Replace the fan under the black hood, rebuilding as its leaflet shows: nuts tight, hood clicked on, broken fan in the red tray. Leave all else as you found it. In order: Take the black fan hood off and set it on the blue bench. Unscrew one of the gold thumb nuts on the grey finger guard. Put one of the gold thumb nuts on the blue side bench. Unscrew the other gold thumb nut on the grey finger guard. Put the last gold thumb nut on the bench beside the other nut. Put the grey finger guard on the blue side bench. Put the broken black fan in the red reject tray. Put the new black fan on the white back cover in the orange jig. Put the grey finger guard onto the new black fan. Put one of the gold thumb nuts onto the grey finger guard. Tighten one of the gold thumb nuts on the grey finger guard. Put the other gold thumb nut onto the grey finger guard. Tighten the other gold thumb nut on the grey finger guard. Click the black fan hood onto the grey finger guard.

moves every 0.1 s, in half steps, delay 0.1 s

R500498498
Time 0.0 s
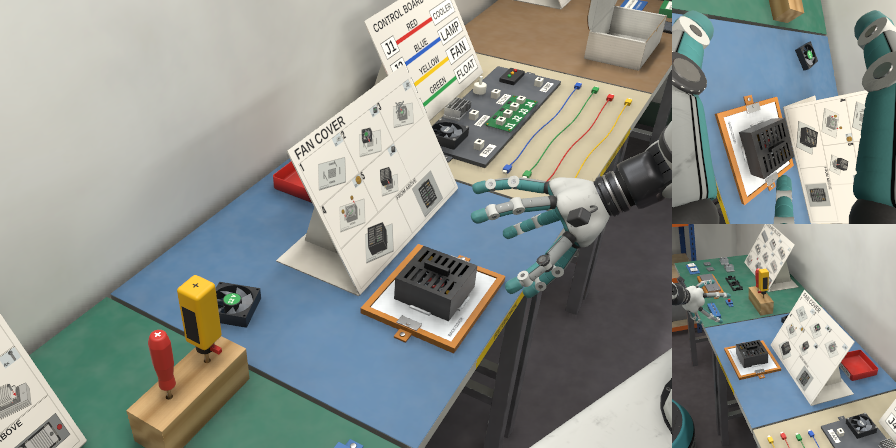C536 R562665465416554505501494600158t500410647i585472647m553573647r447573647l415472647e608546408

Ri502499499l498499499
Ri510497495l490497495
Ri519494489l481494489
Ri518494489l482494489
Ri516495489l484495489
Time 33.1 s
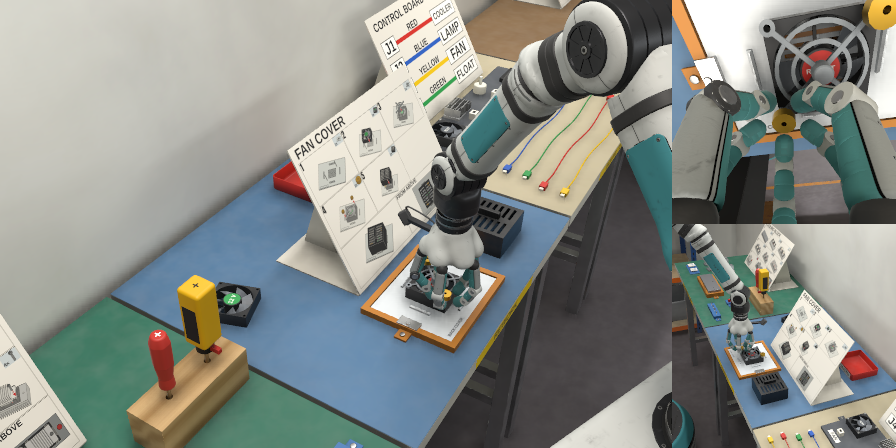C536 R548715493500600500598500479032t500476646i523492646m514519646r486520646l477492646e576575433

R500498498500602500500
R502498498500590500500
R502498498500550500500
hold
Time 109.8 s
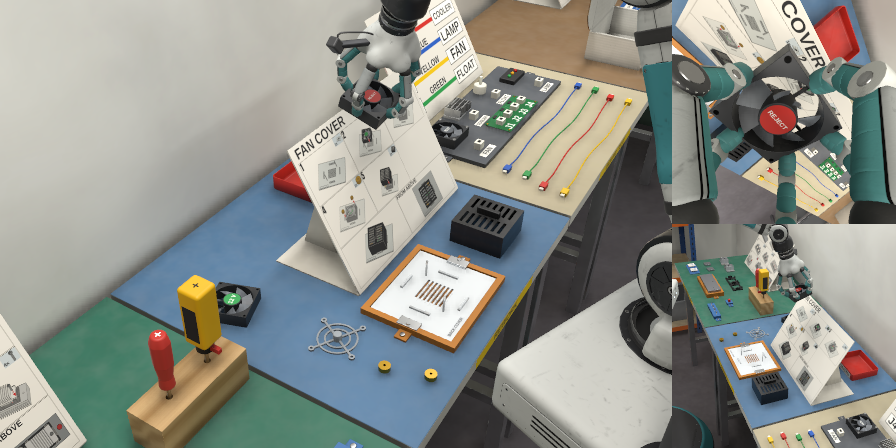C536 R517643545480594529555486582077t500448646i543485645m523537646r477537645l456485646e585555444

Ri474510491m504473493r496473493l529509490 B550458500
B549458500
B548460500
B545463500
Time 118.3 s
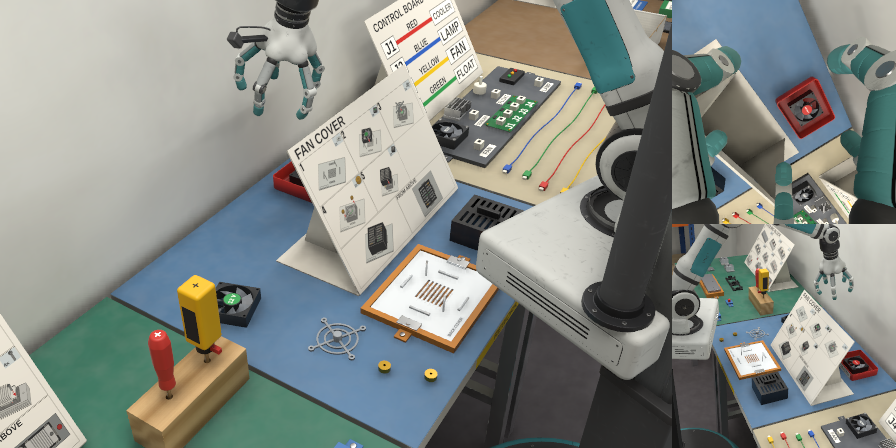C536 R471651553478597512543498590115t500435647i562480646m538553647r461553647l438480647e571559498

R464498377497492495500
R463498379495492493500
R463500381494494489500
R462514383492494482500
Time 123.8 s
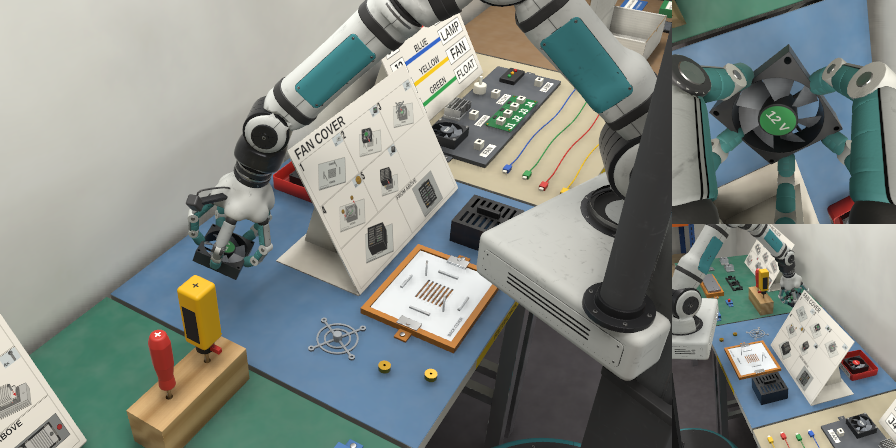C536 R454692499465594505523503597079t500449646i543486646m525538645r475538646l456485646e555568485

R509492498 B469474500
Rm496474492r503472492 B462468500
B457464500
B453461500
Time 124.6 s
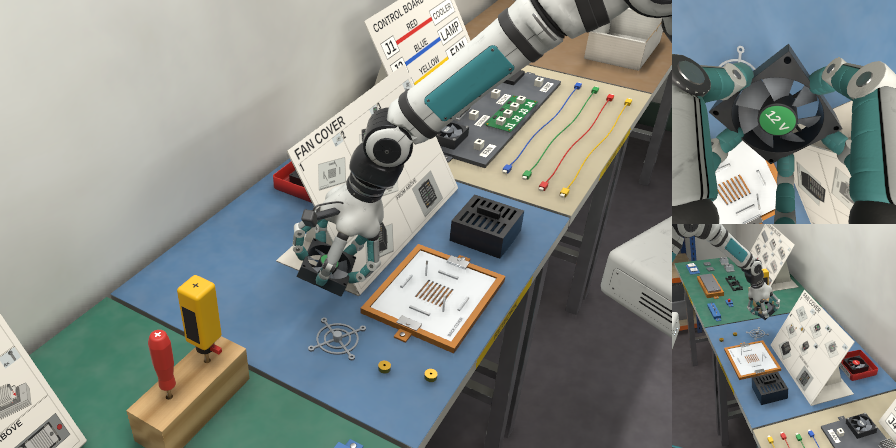C536 R501691487465593505523503597079t500448646i542485646m525537646r475538646l456485646e598568474

Ri473510490m499473492r500472492 B465470501
B472477501
B480484500
B489491500
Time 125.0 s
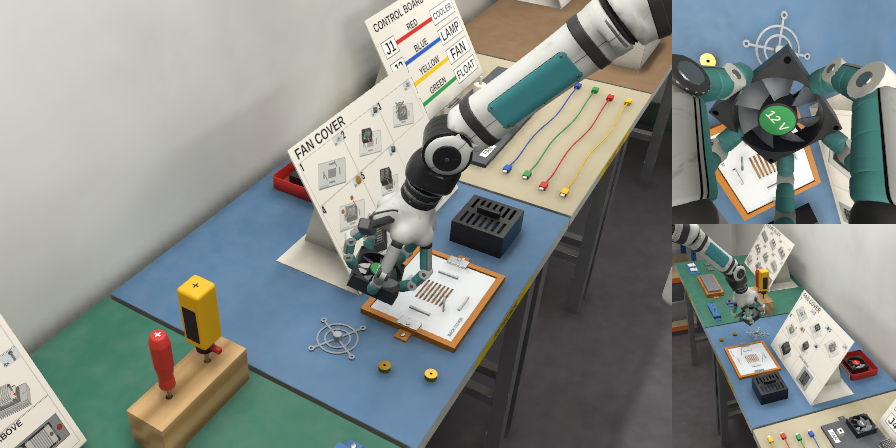C536 R519691482465593505522503597079t500448646i542485646m525537646r475538646l456485646e618568469

Rm500473492r499472492
hold
hold
Rm501473492
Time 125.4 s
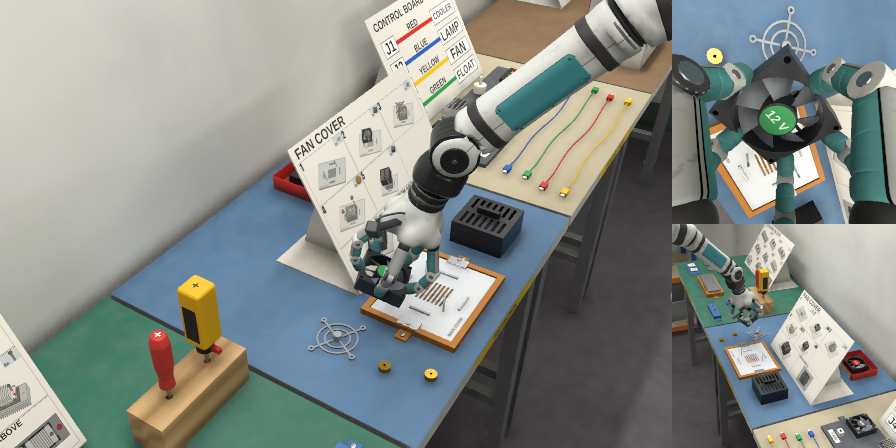C536 R520692482465594505522503597079t500448646i542485646m525537646r475537646l456485646e621568468

hold
hold
hold
R515504514497504495500
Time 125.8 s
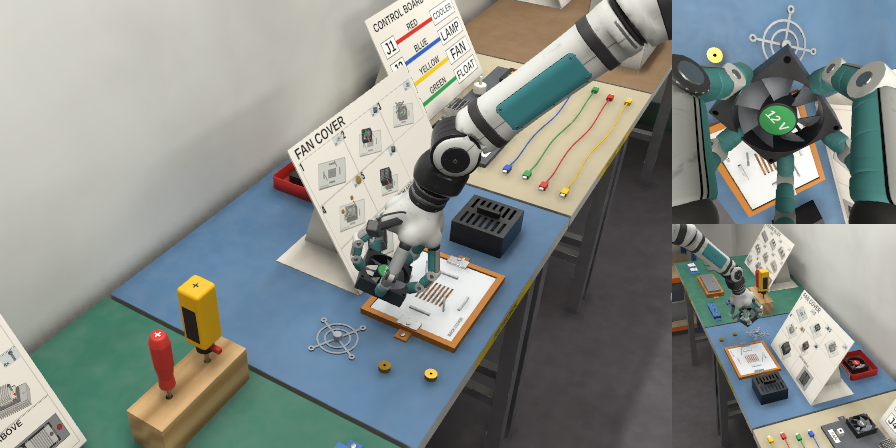C536 R521692482465593505522503597079t500448646i542485646m525537646r475537646l456485646e621568468

R530512529494510489500
R547522547493516484500
R558530562490522479500
R566536570491522477500
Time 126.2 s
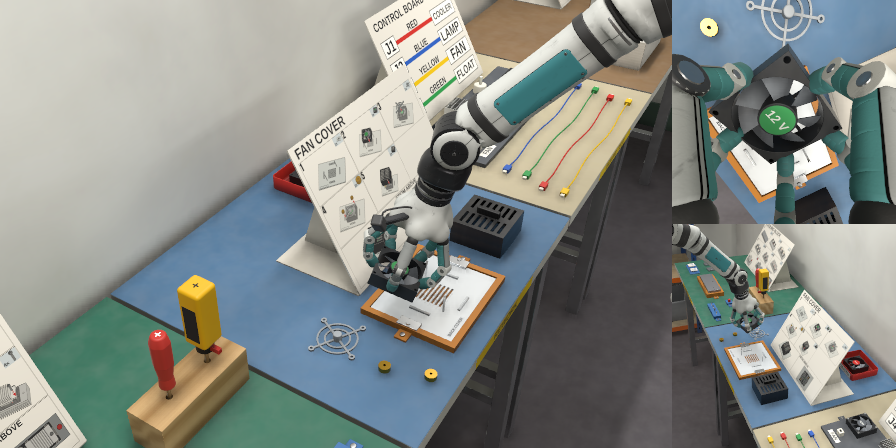C536 R530697492477597503534506594079t500448646i542485646m525537646r475537646l456485646e621569473

R566538570493520478500
R560536561495520478500
R548534550496518481500l530509489
R529530533498518483500
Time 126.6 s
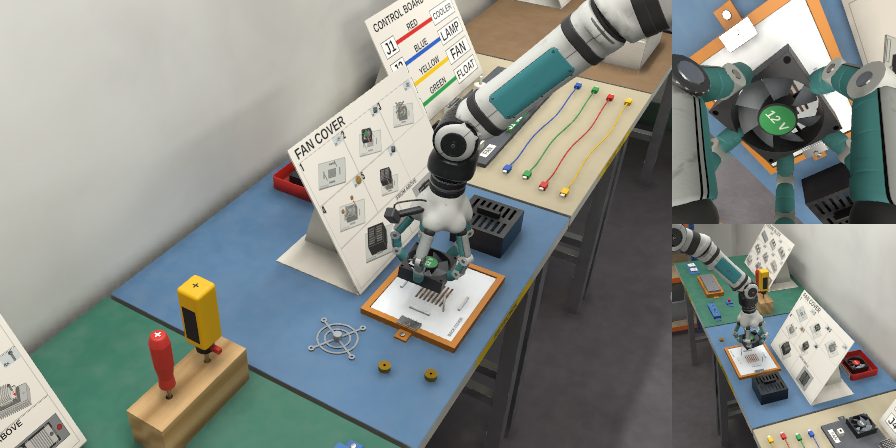C536 R542705504491600500547504588079t500448646i542485646m525537646r475537646l456485646e619572479

R517526516498514483500
R509514506498508489500
hold
hold
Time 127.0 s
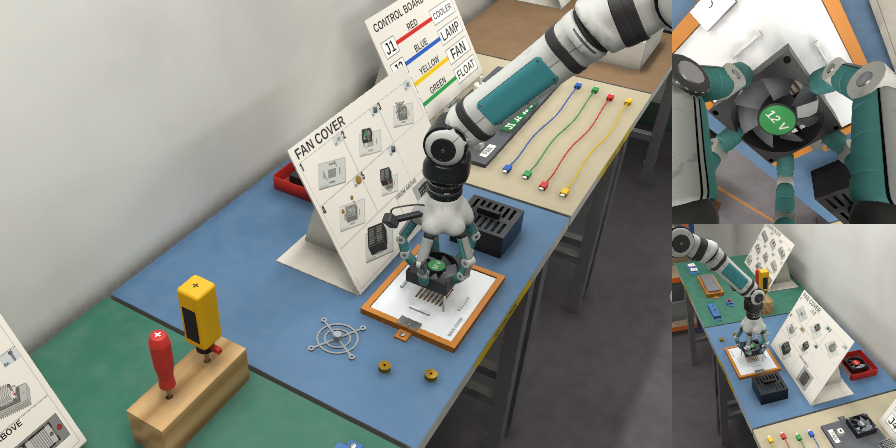C536 R545710507501600498555501584079t500448646i543485646m525537646r475537646l456484646e616577483

hold
R502498500502500502500
R502500500i472509490m501474493r499473493
hold
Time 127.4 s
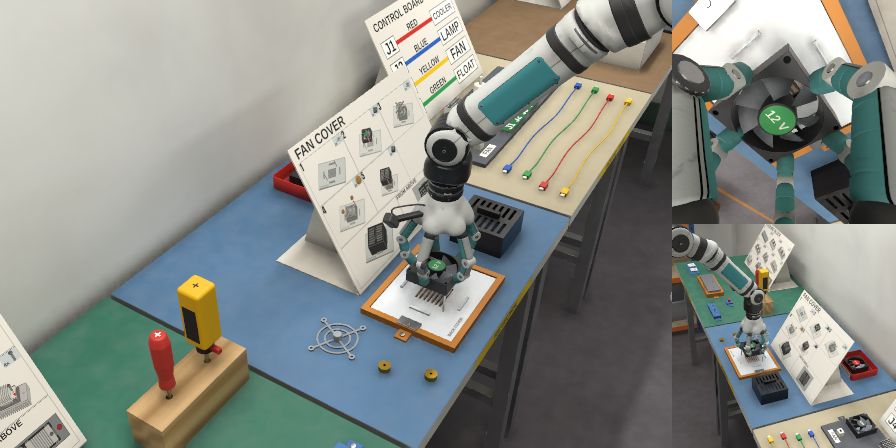C536 R545710508500600499555501583079t500448646i542485646m525537646r475537646l456484646e616577483

R502502500
R502504500
R504504501
R502504498
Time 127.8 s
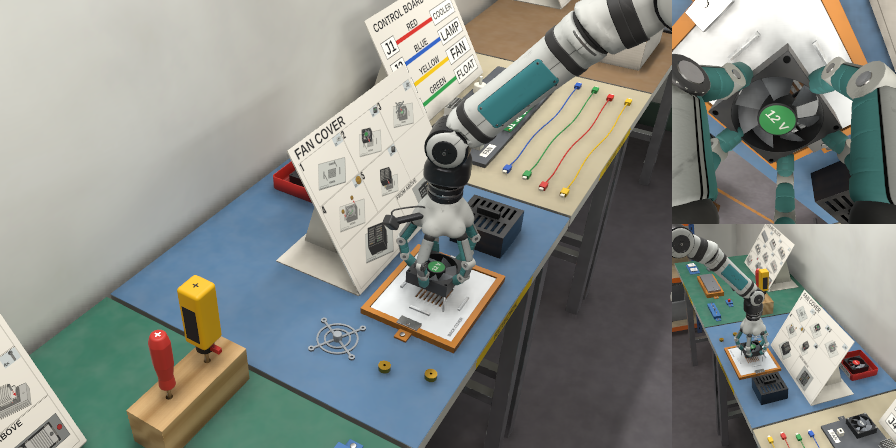C536 R545711508500600499555501584079t500448646i542485646m525537646r475537646l456484646e615578483

R502504498
hold
hold
hold
R502506500
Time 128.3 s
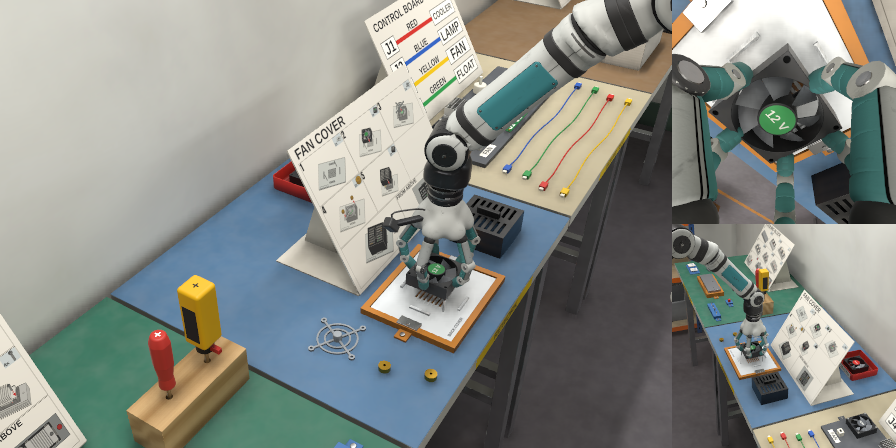C536 R545712507500600499555501584079t500448646i542485646m525537646r475537646l456484646e615578483

R502514500
R502518498m501475493r499474493l530508489
R504522499
R504530499i474510490m485477490r515477490l528511490
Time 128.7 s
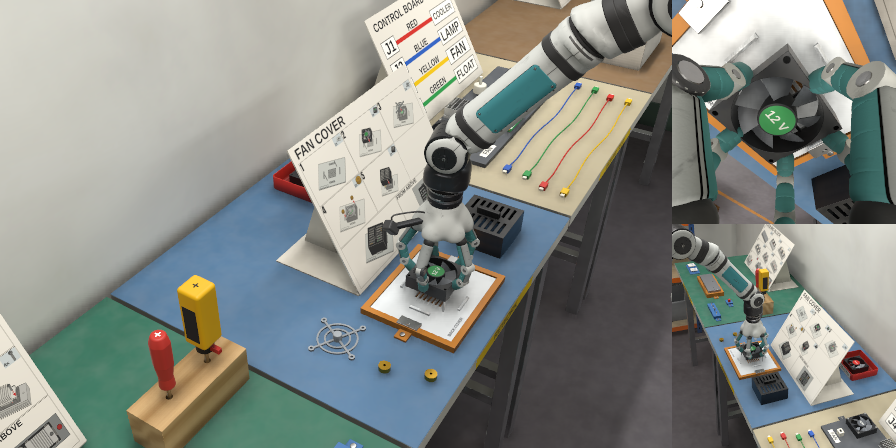C536 R545713508499600499555501584079t500448646i542485646m525537646r475537646l456484646e614579484

R504538499
R504542499
R506544499
R502514500
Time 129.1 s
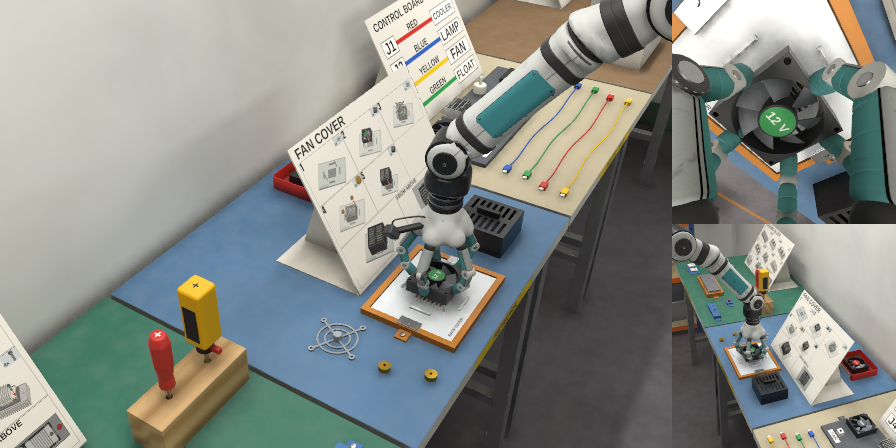C536 R546720507500600499555501584077t500449646i542486645m522538645r478538645l455485645e612583485

R504498501
hold
hold
Rt500517497i480507494m491482495r509482495l522507494
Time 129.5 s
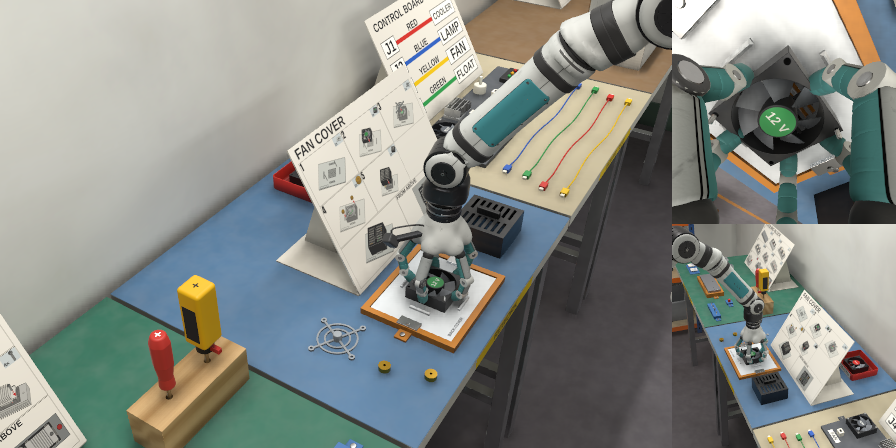C536 R545720508499600499555501584077t500449646i542486645m522538645r478539645l455485646e611583485

R502496498t500506500i493502499m497494499r503493499l508502499
Rt500499500i500500501m500499500r500500499l500500501
Ri501500500m500500499r500500499l499500500
Rt500500499
R502494500t500500499i500500499m501500499r499500500l500500499
R502478500t500498499i502499499m502502500r498502500l498500499
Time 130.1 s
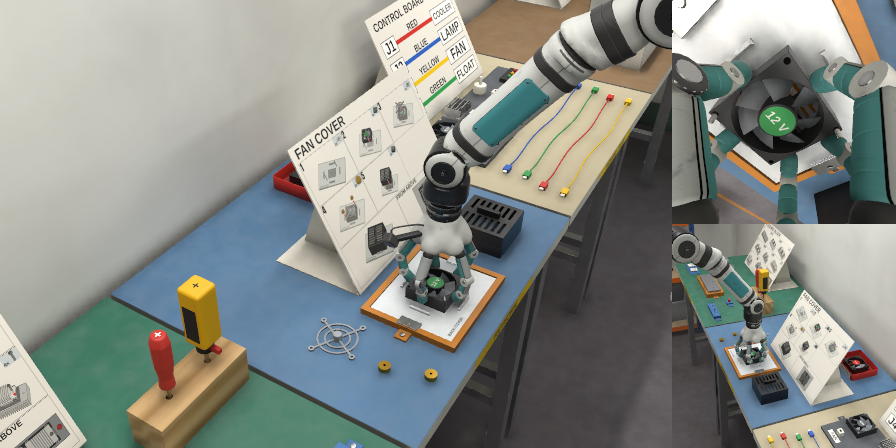C536 R545720507499600499555501583081t500446646i544485646m523540645r478540645l453485646e612583485

R502462500t500494500i509497500m507507501r492507501l493498500
R504470499t500492501i511497501m510508501r489508501l490497500
Rt500495501m509506501r491506501l493498501
Rt500499501r495502501
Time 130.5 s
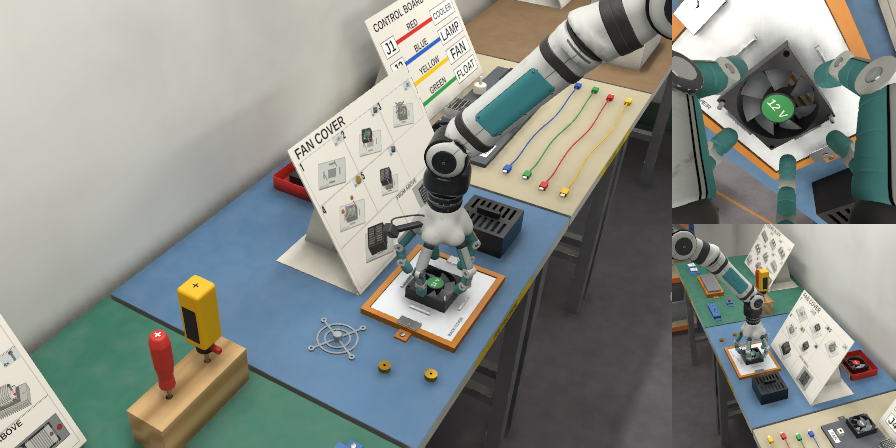C536 R546715507499600499555501584099t500439646i553483646m531546646r469547646l446483646e614580484

Rt500502500
R500494498502498500500t500502500i498501500m499498500r500498500l502500500
R497482495503494505500t500505500i494502500m497495500r503495500l506501500
R490470492503492513500t500508500i491503500m495492500r505492500l509503500
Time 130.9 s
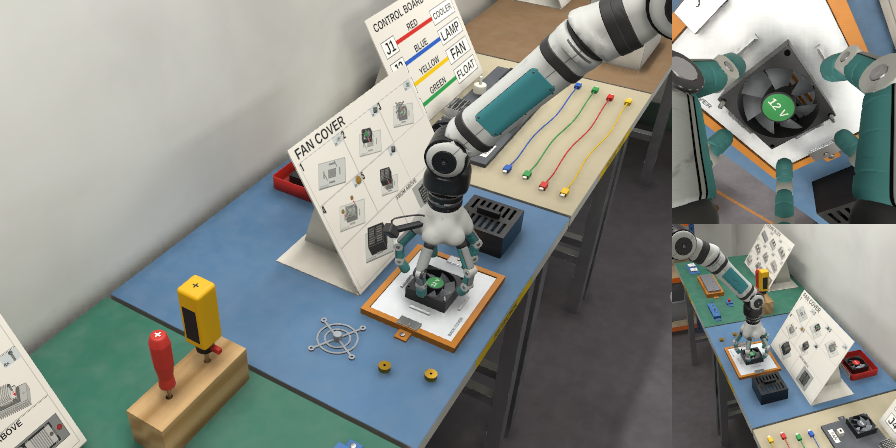C536 R545714507499600500554500584100t500441646i554482646m533547646r466547646l445482646e614578483

R474470480505490526500t500510500i490503500m494491500r506491500l510503500
R460478469509488535500t500511500i489503500m493490500r507491500l511504500
R446486459510490537500t500511500i489504500m493490500r507491500l511504500
R439492454509492533500t500511500i489504500m494491500r507490500l511504500
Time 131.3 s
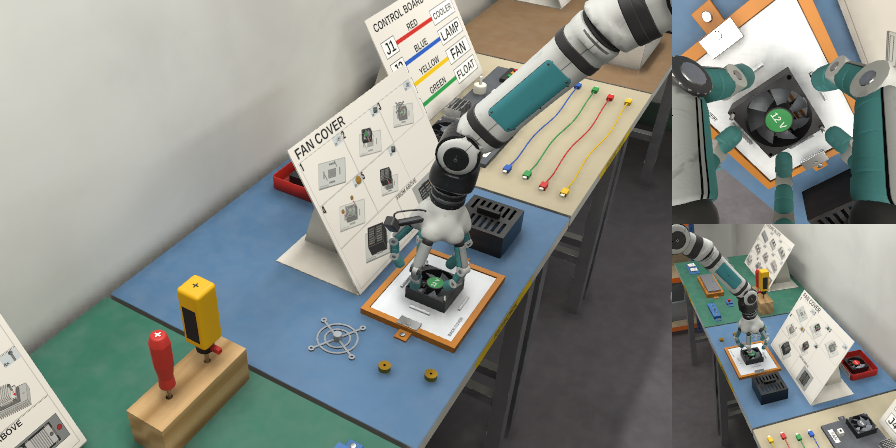C536 R537709502479598504546506588076t500453646i543486646m526536646r473537647l456486647e618574478

R433494452507492522500t500511500i489504500m494491500r507490500l511504500
R430496454504492509500t500511500i489503500m493491500r507490500l511503500
R434498455502494500500t500511500i489503500m493491500r507491500l511503500
R440500458501494496500t500510500i495501500m497496500r503496500l505501500
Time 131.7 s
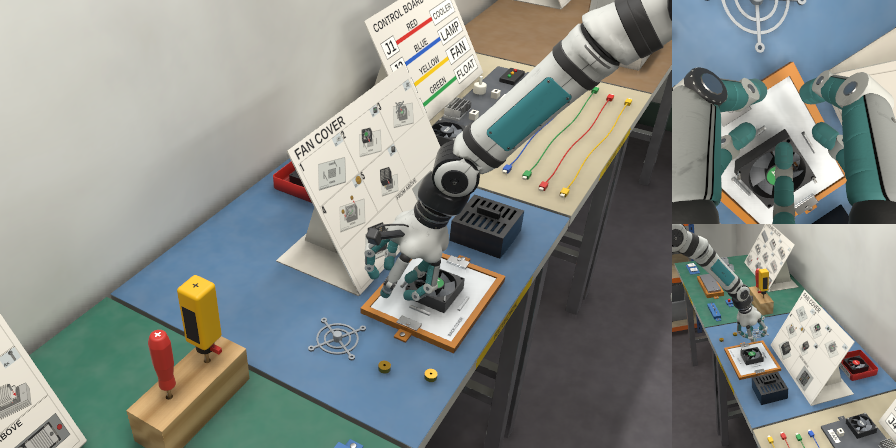C536 R521708492466594507540507591048t500467647i530490647m518526646r482525647l469490647e612578473

R445500463499494487500t500505500i495502500m497496500r503496500l505502500
R452502469498494481500t500501499i498501499m499499499r501498499l502501499
R457504472497494479500t500505497i490503496m494492496r506491496l510503496
R462506475495494474500t500501500i499500500m500499500r501499500l501500500
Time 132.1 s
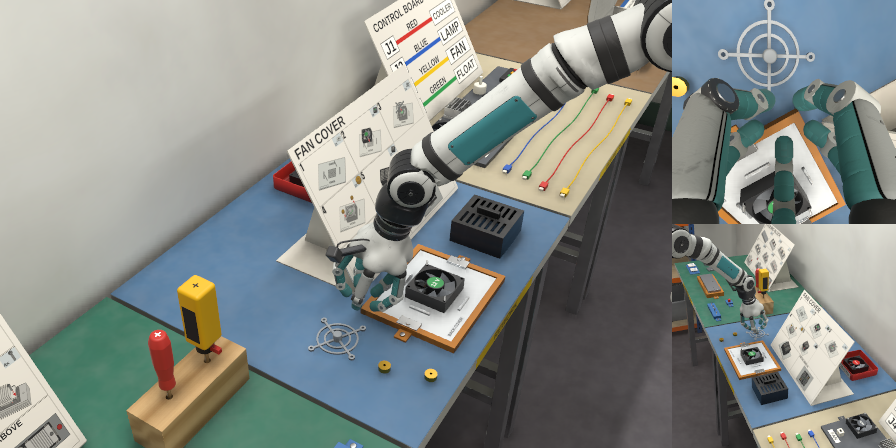C536 R510709485475597506537504593036t500474646i524492647m515522646r485521647l475492647e606586471

R464512478496492472500t500502500i496501499m498497499r503497499l504501499
R467516480495492474500t500509496i488504493m493490494r508490493l513504493
R479520485496492483500t500517491i477508486m486481487r514480486l523508486
R490522490498492489500t500498501i503499502m502503502r498502502l497499502
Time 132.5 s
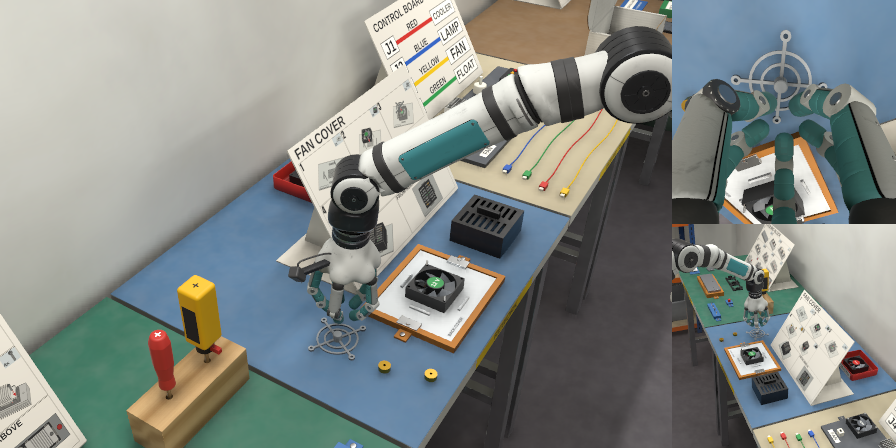C536 R501713480497600501532500595016t500482643i513495641m509513642r492512642l486495642e595607469

R497512495499494496500t500490505i514496507m507510507r492511507l487496507
R500502498i515496507
Rt500496502
hold
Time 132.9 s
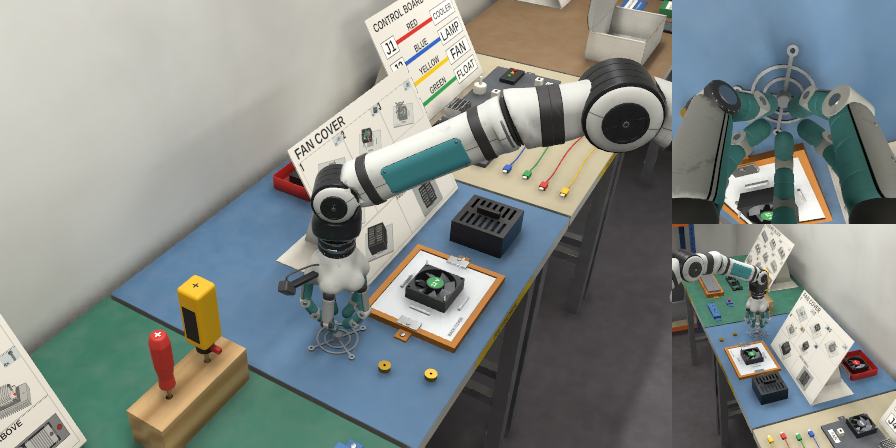C536 R500716479500600500528500596029t500476646i520493645m513518646r488517645l480493645e594611469

R502500500
R502518500
R502538498
R502540498
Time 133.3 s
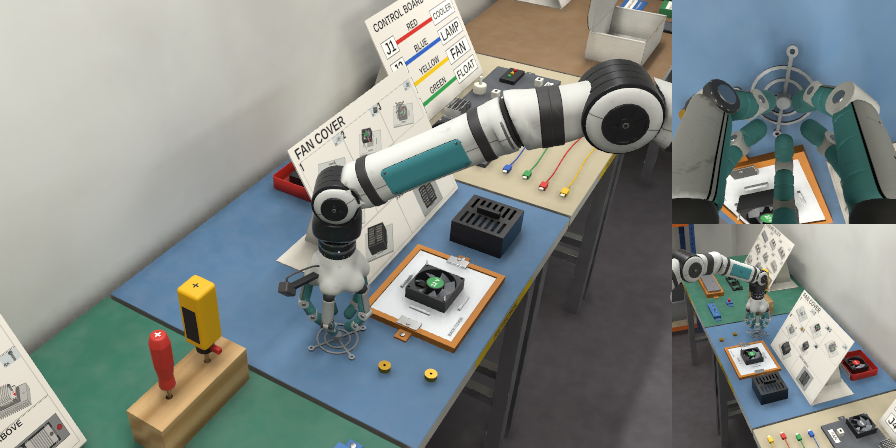C536 R500717479500600500528500596032t500475646i523492646m514519647r486519646l477492646e593613469

R502530500
R502514500
R504502499
hold
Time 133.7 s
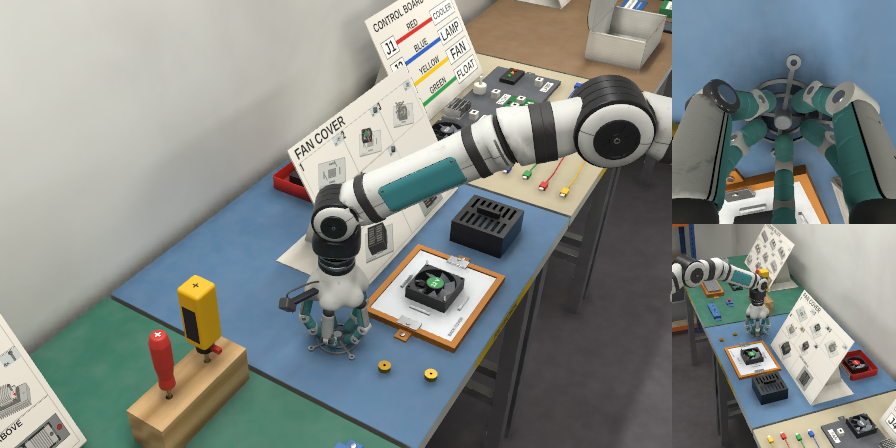C536 R500724479500600500528500596032t500475646i523492646m514519646r486519646l477492646e592618469

Rm501501500
Rt500501500i499500500m499499500r500499500l500500501
Rt500505500i496501500m497496500r502496500l504502500
Rt500508500i493502500m495493500r504494500l507503500
Rt500510500i490503500m494491500r506492500l510504500
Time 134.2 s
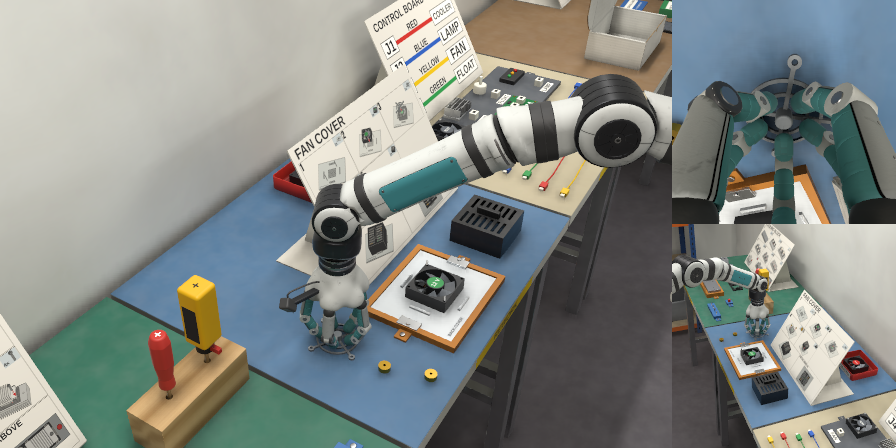C536 R500724479500600500528500596027t500478646i521493646m512517646r487517646l479493647e592617469

R504500499t500504500i496501500m499499500r502497500l504501500
Rt500505498i493502497m496494497r504494497l507502497
Rt500510495i487505492m491488492r508489492l514504492
Rt500515491i481507487m487483487r512484487l520506487
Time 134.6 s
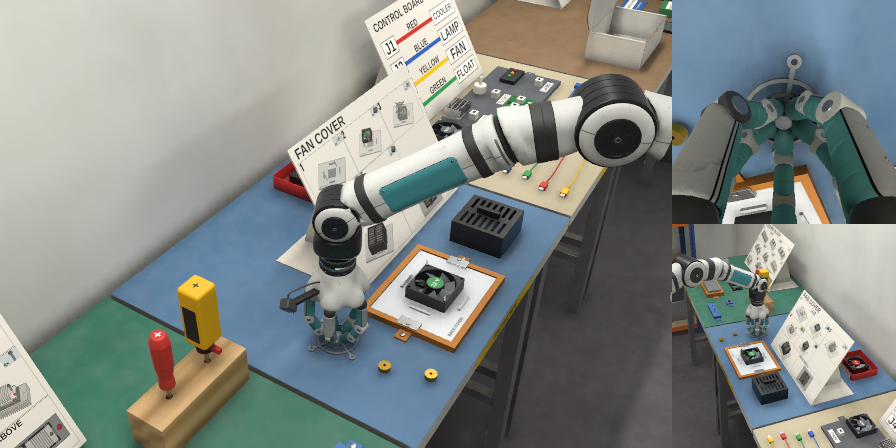C536 R500725479500600500528500596012t500485646i514495645m508511645r492511645l486496646e592617469

Rt500514492i482506489m489485489r511485489
Ri483505489
R502496500
hold
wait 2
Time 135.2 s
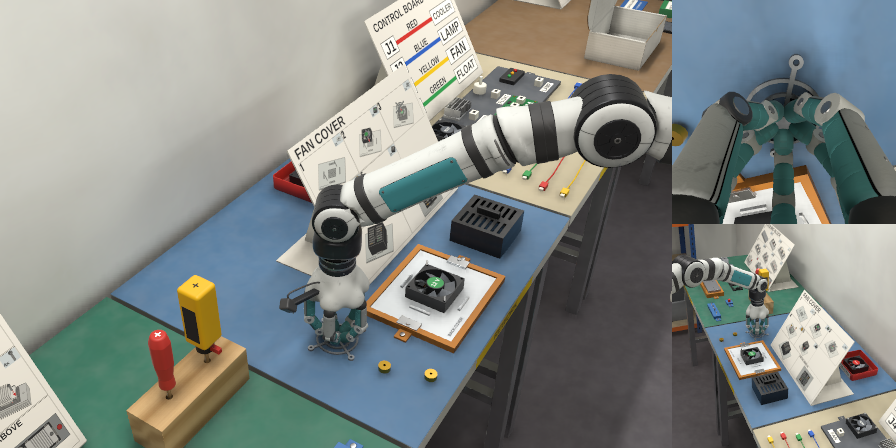C536 R500725479500600500528500596009t500487646i512496645m507510645r492510645l487496645e592617469

R504494499
R506478501500490502500
R507464504501478504500
R519466508506470511500
R531476515508464520500
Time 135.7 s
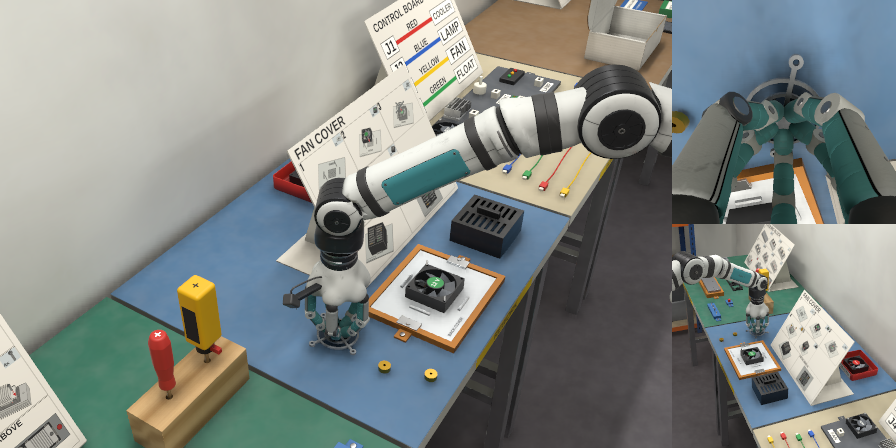C536 R501721479498600500520500598009t500487646i512496645m507510645r492510645l487496645e593613470

R537478518509462525500
R544480524510462527500
R555480531514464530500i484504490r511486489l518504488
R571478540515462524500
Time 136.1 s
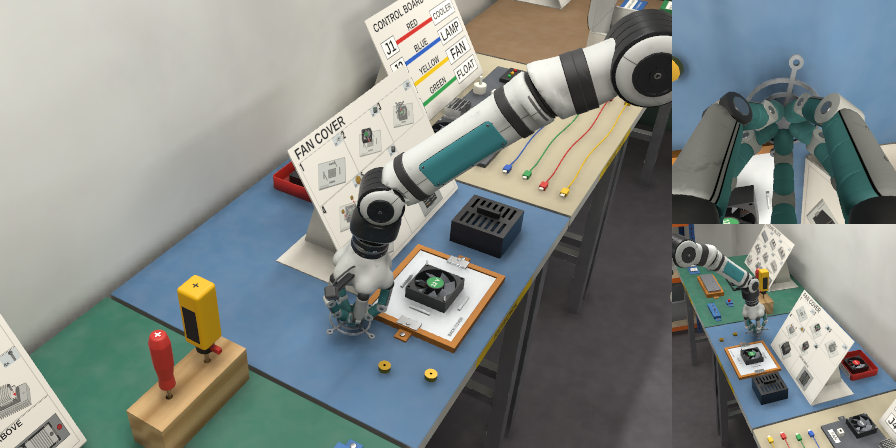C536 R508716483480598504492494600009t500487646i512496645m507510645r492510645l488496645e601593470

R587476550517458514500
R598478559514456501500
R599478561512454484500
R588482556509452469500
